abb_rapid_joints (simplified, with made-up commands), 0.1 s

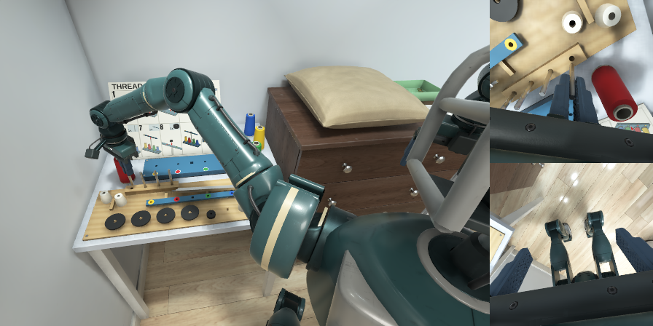R joints 123 19 -87 100 -57 98 -97, 352 -21 1064, 0 0 -100, 0 -100 0, 110. L joints 147 55 98 63 31 63 75, 103 766 862, 0 0 -100, 9 100 0, 7. Torso joints 282. Base. Camera -216 168 1417, 66 35 -66, 49 -87 4
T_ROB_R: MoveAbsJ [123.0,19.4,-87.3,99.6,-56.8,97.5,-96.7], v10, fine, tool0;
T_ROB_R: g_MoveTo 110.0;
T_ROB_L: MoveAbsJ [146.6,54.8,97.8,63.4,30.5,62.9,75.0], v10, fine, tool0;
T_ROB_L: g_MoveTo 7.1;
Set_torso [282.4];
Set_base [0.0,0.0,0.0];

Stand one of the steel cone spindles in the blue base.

T_ROB_R: MoveAbsJ [122.8,19.4,-87.4,99.8,-56.9,97.3,-96.6], v10, fine, tool0;
T_ROB_L: MoveAbsJ [143.0,53.7,102.9,58.6,28.8,66.3,81.0], v300, fine, tool0;
T_ROB_L: g_MoveTo 0.0;
Set_torso [284.4];
Set_base [-0.1,0.0,0.0];
